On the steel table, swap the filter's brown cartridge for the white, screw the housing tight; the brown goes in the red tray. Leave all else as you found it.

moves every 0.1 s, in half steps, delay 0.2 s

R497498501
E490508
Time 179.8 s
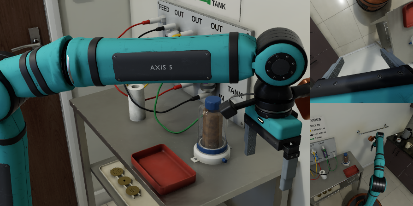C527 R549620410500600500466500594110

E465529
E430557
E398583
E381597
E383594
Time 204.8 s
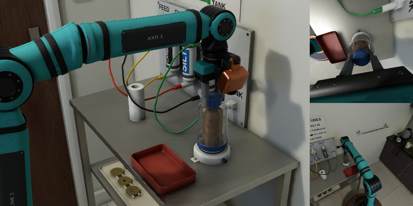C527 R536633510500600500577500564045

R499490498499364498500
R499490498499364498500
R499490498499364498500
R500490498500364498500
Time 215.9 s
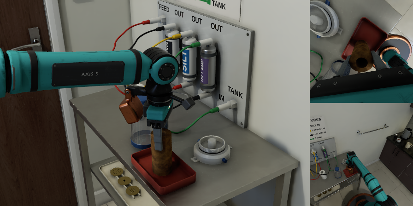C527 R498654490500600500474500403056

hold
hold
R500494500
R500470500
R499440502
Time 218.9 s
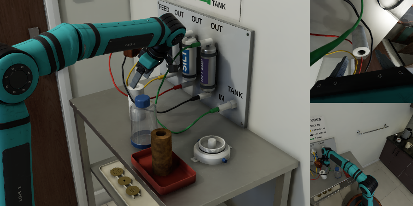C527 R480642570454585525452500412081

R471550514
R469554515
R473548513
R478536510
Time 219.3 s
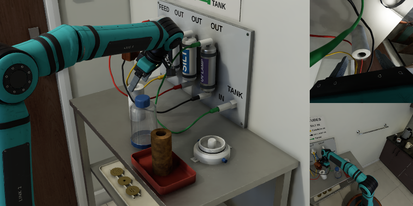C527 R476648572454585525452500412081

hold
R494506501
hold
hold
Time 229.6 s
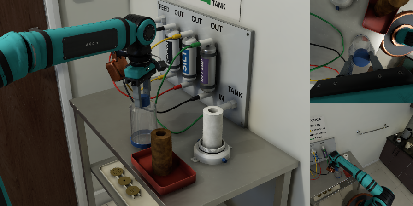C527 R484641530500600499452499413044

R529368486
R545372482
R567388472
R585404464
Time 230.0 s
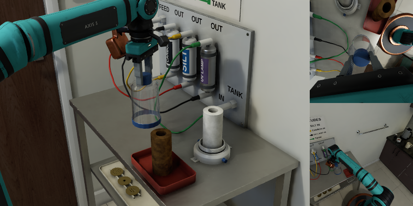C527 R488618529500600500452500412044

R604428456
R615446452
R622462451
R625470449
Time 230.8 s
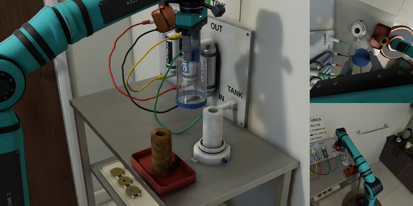C527 R527600514500600501452500412044

R539512480
hold
hold
hold
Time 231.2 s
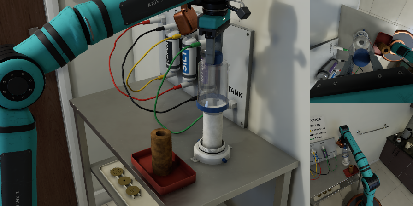C527 R536601510500600500452500413044

hold
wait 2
R499518498500480500500
R499544498500458500500
R499580498500428500500
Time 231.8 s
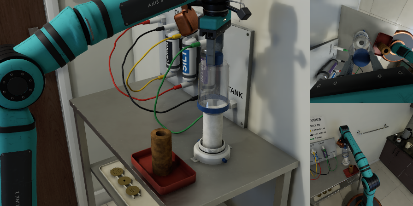C527 R536601510500600500452500412044

R497598499500414500500
R498608499500420500500
R498604498500442502500
R498584500500468502500
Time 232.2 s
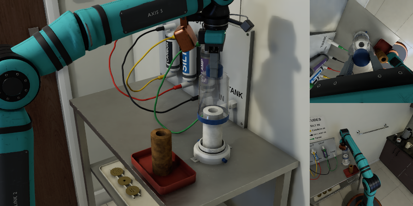C527 R537613510500600500485500401044

R498560500
R496538500
R496524498
R496514498
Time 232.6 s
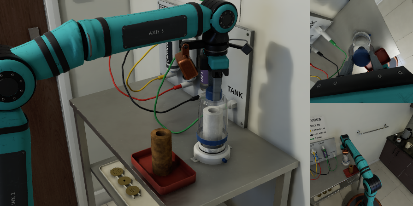C527 R537630510499600500512500401044

hold
hold
R498498498500528498500
R498498498500560498500
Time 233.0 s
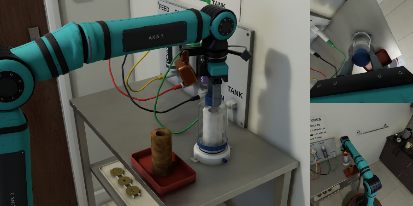C527 R536633510499600500512500401045

R498498498500598498500
R500498498500618500500
R500498498500630500500
R499498498500632500500
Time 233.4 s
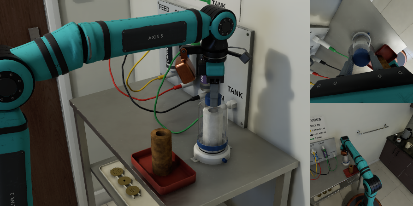C527 R536633510500600500483500402044

R499498498500634500500
R499498499500634500500
R498498499500634500500
R499498497500634500500
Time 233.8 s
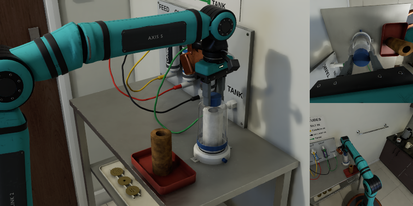C527 R536633510500600500418500443044

R498498498500634500500
R500498498500636500500
R500498498500636500500
R499498498500634500500
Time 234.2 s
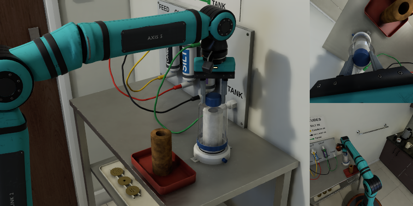C527 R536633510500600500405500531044

R500498500500634500500
R500498500500634500500
R501498498500634500500
R501498498500634500500
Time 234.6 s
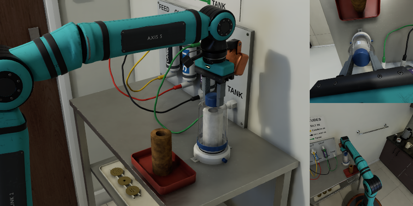C527 R536634510500600500457500590044

R500498498500634500500
R500498498500636500500
R501498498500636500500
R501498497500634500500
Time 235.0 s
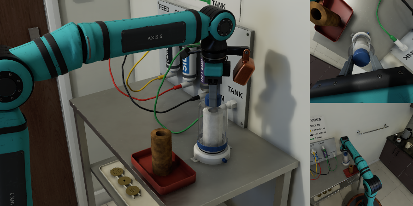C527 R536634510500600500527500596044

R500498497500634500500
R500498497500634500500
R501498498500634500500
R501498498500620500500
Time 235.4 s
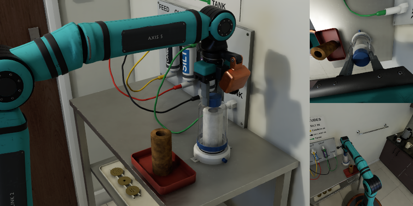C527 R536634510500600500593500537044

R500498498500600500500
R500498498500564500500
hold
hold
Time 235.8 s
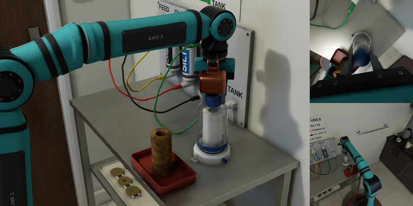C527 R536634510500600500597500475044

hold
R499496498500500500500
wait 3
R499498498500478500513
R499498498500454500500
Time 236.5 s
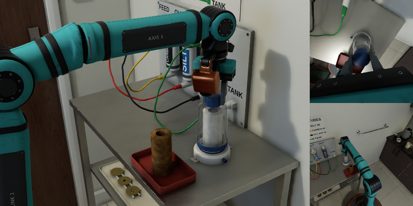C527 R536634510500600500592500461044

R499500498500418500500
R498498499500392500500
R498498498500372500500
R498498498500366498500
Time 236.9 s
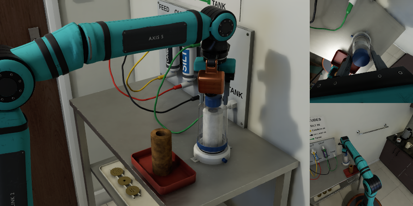C527 R537634510500600500599500483057

R498498498500364498500
R498498499501366498500
R498496499500366500500
R499498499500366500500
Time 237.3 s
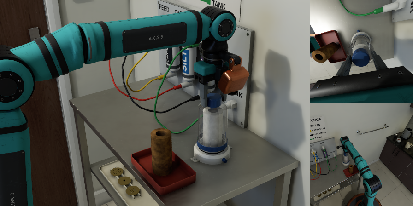C527 R536634510500600500575500566057

R499498498500366500500
R497498499500366500500
R498496498500366500500
R496496498500364500500
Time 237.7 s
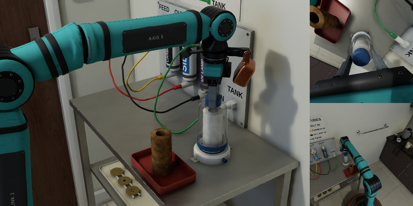C527 R537634510500600500504500600057

R499498498500364500500
R498498499500366500500
R498498499500366500500
R499498498501366502500
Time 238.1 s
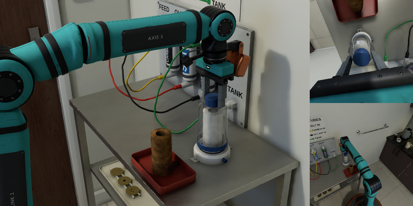C527 R536634510500600499430501571057

R498498496501364502500
R499498498500366500500
R498498498500366500500
R498496500500366500500
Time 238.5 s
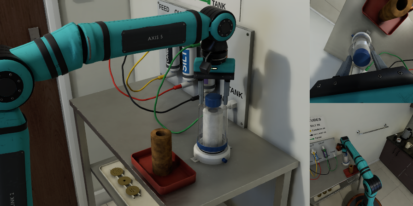C527 R536634510500600500400500498057

R498496499500366500500
R498498499500368500500
R499498499500388500500
R499498498500414500460
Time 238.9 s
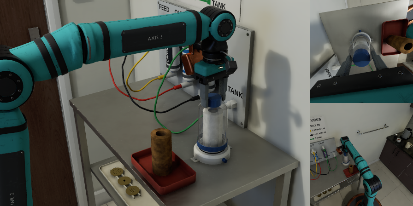C527 R536634510500600500433500426057

R497498499500456500460
R497498499500498500460
R498498499500552500490
R498498499500598500490
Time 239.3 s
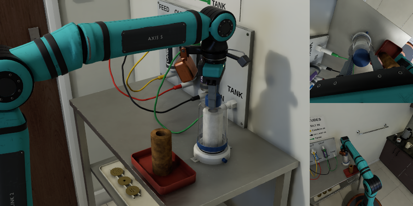C527 R537634510500600500473500404044

R497500499500626500490
R497500499500636500500
R497500500500634500500
R498500499500634500500
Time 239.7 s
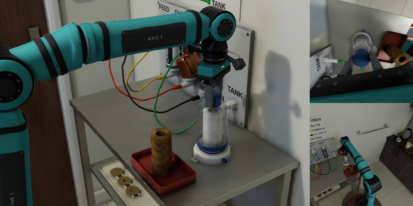C527 R536634510501600500426500432044

R498500499500634500500
R498500500502634500500
R500500500502634500500
R500500500502634500500
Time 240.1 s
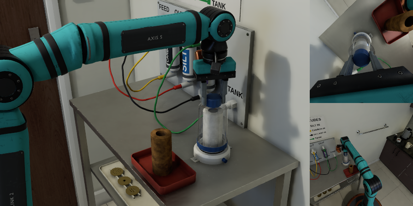C527 R536634510500600500400500497044

R500500500502636499500
R500500500502636499500
R500500500501636499500
R501500498501634498500
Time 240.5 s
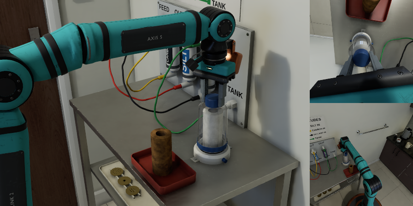C527 R536634510500600499437500578044

R501500498501634498500
R502500498500634498500
R502500498502634498500
R501500498501634498500
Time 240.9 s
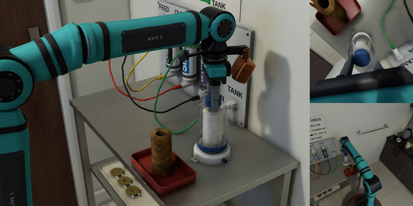C527 R536634510500600500513500599044

R501500497501634497500
R502500496500636497500
R501500496500636497500
R500500496501634498500
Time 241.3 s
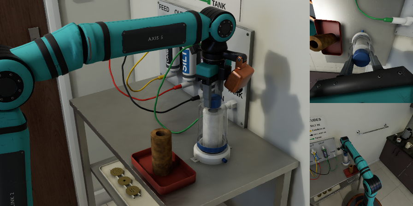C527 R536635510499600500575500567044

R499500496501624498500
R500500496500608498500
R500500496500572498500
hold
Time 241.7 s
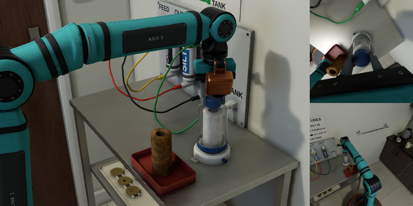C527 R536635510500600500600500492044

hold
hold
hold
R499498498500500500500
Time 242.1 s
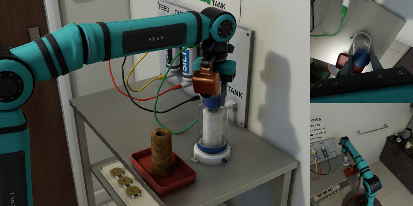C527 R536635510500600500592500461044

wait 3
R498498496499480498514
R498498494499456498500
R498498494499418498500
R497498497500390500500
R498498498498372500500
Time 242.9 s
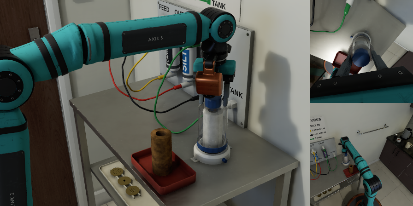C527 R536635510500600500598500482058

R498498500498366500500
R498496500500366500500
R498496499500364500500
R500496497500366500500
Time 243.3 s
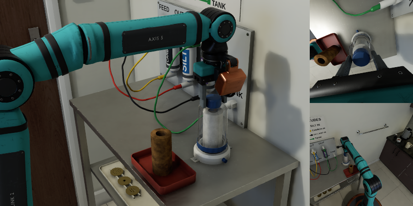C527 R536635510500600499582500557058

R499498499500366500500
R499498498500366500500
R497498499502364499500
R498498498502364500500
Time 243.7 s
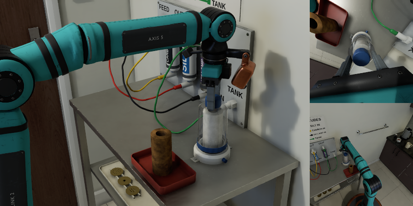C527 R536635510500600499525501597058

R498498498500366500500
R499498498500366500500
R498496499500366500500
R498496499500366500500
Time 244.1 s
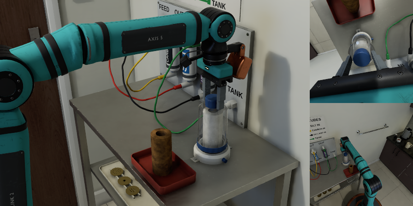C527 R536635510500600499438501578058

R499496498500366500500
R499498498500366500500
R498498499501366502500
R498498498500364502500
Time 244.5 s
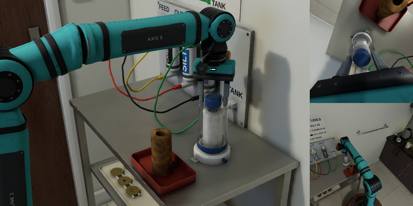C527 R536635510501600500400501509058

R498498500500364500500
R498498499500364500500
R498496499500370500500
R499496499499388501500
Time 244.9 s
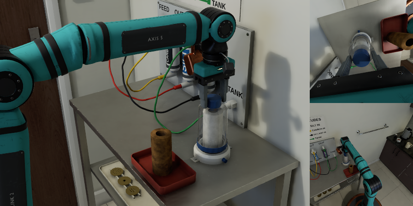C527 R536635510500600500426500433058

R499498498500416500460
R499498498500456500460
R497498499500498500460
R497498497500552500490
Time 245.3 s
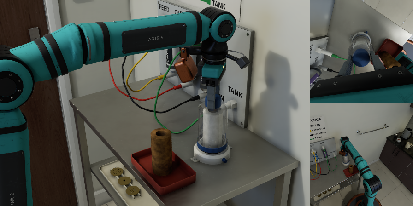C527 R536635510500600500471500404045

R497498497500598500490
R497500497500626500490
R498500497500636500500
R499500498500636500500
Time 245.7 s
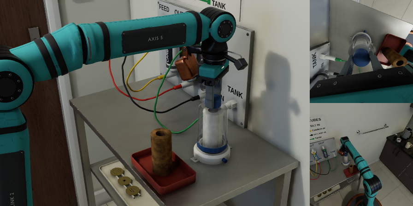C527 R536635510500600500442500418044

R498500499500638500500
R499500497500638500500
R499500498500636500500
R500500498500634500500
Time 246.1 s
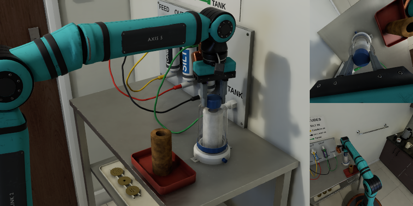C527 R536635510500600500401500486044

R500500498500634500500
R499500498500636500500
R501500497500636500500
R500500497500636500500
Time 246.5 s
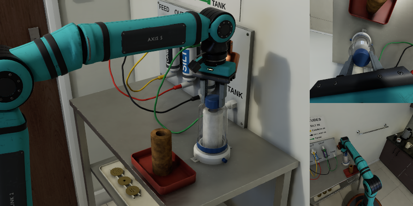C527 R536635510500600500422500563044

R501500498500634500500
R501500498501634498500
R500500498500634498500
R500500496500634498500
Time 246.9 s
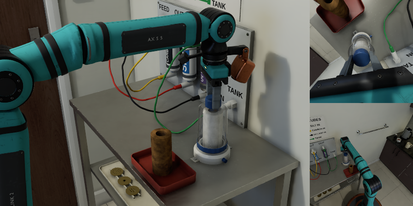C527 R536635510500600500503500600044

R501500496500636498500
R500500496499636498500
R502500496499636498500
R501500496499634499500
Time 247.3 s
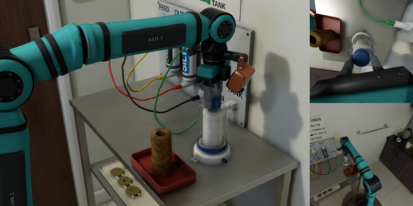C527 R536635510500600500575500566044

R500500496498632499500
R499500496499624497500
R500500496500608498500
R500500494500572498500
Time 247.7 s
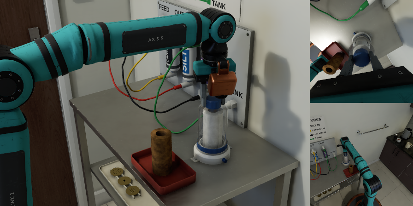C527 R536635510500600500600500502044

R499498494500536498500
hold
hold
hold
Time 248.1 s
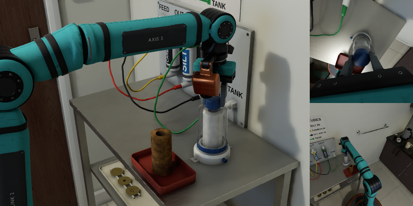C527 R536635510500600500592500461044

R499498498500500500500
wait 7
R498498496499480498514
R498498496499454498500
R499498496499418498500
R499498496500390500500
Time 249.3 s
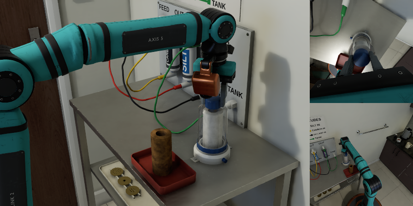C527 R536635510500600500593500463053

R498498498498372500500
R498498498498366500500
R498496500500366500500
R498496499500366500500
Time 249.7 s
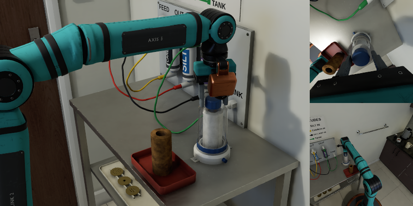C527 R536636509500600500598500520058

R498496499500366500500
R499498499500364500500
R499498498500364500500
R499498498500366500500
